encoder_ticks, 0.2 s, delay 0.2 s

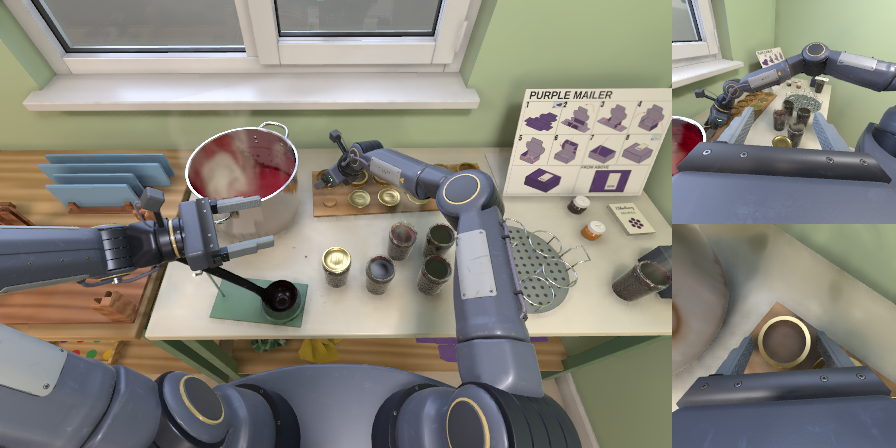R joints 4 85 34 44 134 -33 -23, 738 21 28, 42 43 -80, 71 -70 0, 86. L joints 40 12 15 131 70 67 33, 372 131 305, 36 -92 -15, -93 -36 0, 81. Torso joints 571. Base. Head 0 54. Camera 46 1 755, 58 0 -82, 0 -100 0
2090,3018,2437,2550,3574,1675,1785,86,2508,2188,2224,3544,2840,2810,2419,81,571,0,0,2048,2048,2668

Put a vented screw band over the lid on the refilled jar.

2088,3020,2438,2546,3575,1672,1784,46,2508,2188,2224,3544,2840,2810,2419,81,571,0,0,2048,2049,2667
